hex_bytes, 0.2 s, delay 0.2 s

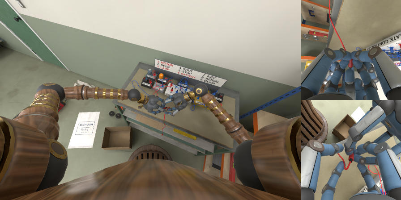R 121 755 361, -66 75 -7, -5 5 100, 59, tips 0 -39 179, 35 0 180, 0 40 180, -35 0 180. L 96 772 363, 71 71 0, -50 50 70, 9, tips 0 13 174, 9 1 173, 4 -15 176, -15 4 176. Base. Head 0 60. Camera 919, 0 87 50, 100 0 0

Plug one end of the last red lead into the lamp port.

800800800800800800B3A8008008007AA800802800800800851800803800800800800800800FF3800800800800800800800800800800800800800800800800800
